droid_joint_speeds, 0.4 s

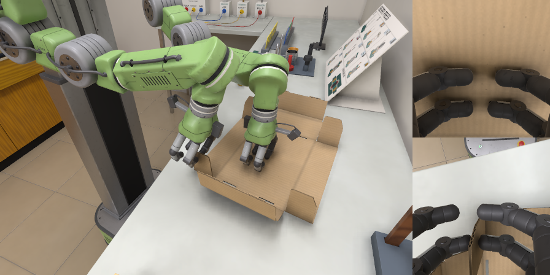R joints -9 -16 81 36 115 157 33, 438 -130 912, -26 0 -97, 2 100 0, 16, tips 18 -28 131, 18 4 130, -18 4 130, -18 -17 131. L joints -22 20 35 40 142 116 -107, 568 -4 845, 1 -1 -100, -2 -100 1, 19, tips 18 20 126, 18 -15 125, -18 -15 125, -18 15 125. Torso joints 742. Base. Camera 716 -486 1319, -43 65 -62, 85 53 -3

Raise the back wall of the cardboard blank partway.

[0.03, 0.41, -0.21, -0.16, 0.24, -0.32, 0.23, 0.85, 0.000, -0.007, 0.003, 0.000, 0.000, 0.000, 0.000, 0.000, 0.000, 0.000, 0.018, -0.001, 0.00, 0.01, -0.03, 0.04, -0.02, 0.03, -0.02, 0.78, 0.000, 0.011, 0.006, 0.000, -0.021, 0.010, 0.000, -0.021, 0.010, 0.000, 0.024, 0.010, -0.004, 0.000, 0.000, 0.000]
